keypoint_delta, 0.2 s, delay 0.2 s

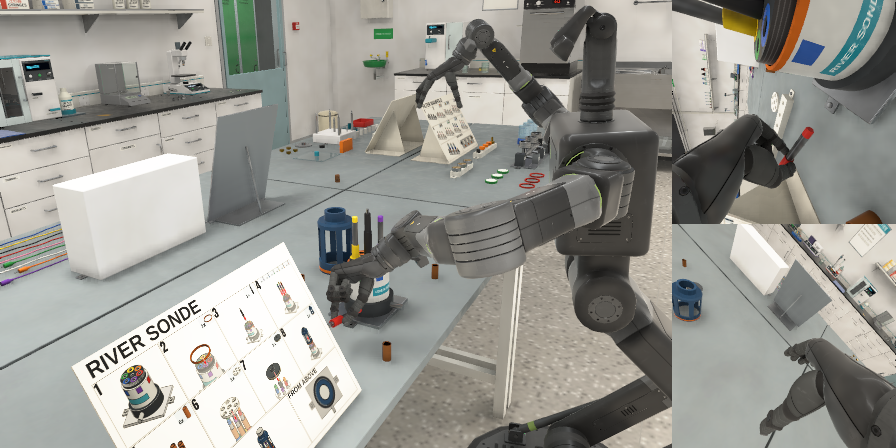R 299 240 1658, 0 100 0, -96 0 28, 96, tips 15 -12 123, 21 106 124, 4 106 125, -13 107 122, -28 104 102. L -9 553 972, -37 79 -49, 79 0 -61, 5, tips 15 -32 125, 16 -60 126, 6 -44 67, -10 -42 60, -22 -40 54. Base. Camera 626, -1 34 94, 100 3 0

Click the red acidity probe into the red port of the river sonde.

L476471491531525532535524521t500495499i501505499m500500500r500500500l500500500 B500500500
